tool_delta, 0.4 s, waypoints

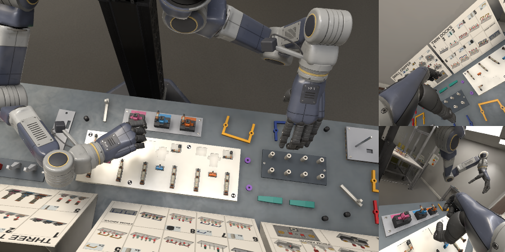R -125 885 308, 39 87 31, 75 -50 44, 19, tips 17 23 107, 17 70 108, 6 44 74, -10 41 66, -21 39 60. L 245 725 290, 0 100 0, 12 0 99, 96, tips 15 12 123, 21 -106 124, 4 -106 125, -13 -107 122, -28 -104 102. Base. Camera 1006, 2 93 36, 100 -2 0

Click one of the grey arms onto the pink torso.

R524446500521514543499t500500500i500500500m500500500r500500500l500500500 L500500500500500500500 B500500500
